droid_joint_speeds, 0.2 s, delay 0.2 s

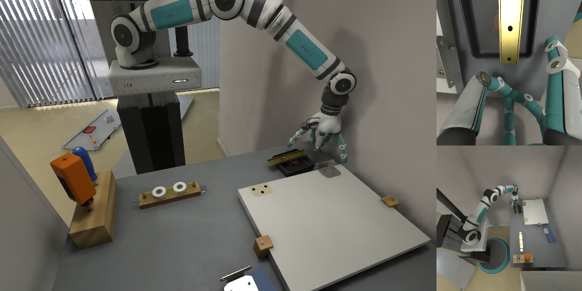R joints -55 66 58 0 55 -78, 458 576 38, 0 1 -100, -68 73 0, 4, tips 0 -9 132, 94 -30 143, 6 7 132, -7 9 132, -94 -31 142. Torso joints 774. Camera 923 31 493, -76 26 -59, 31 95 1

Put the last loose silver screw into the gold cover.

[0.05, -0.20, 0.23, 0.00, -0.02, 0.80, 1.00, 0.000, 0.000, 0.000, 0.000, 0.000, 0.000, 0.000, 0.000, 0.000, 0.000, 0.000, 0.000, 0.000, 0.000, 0.000, 0.000]
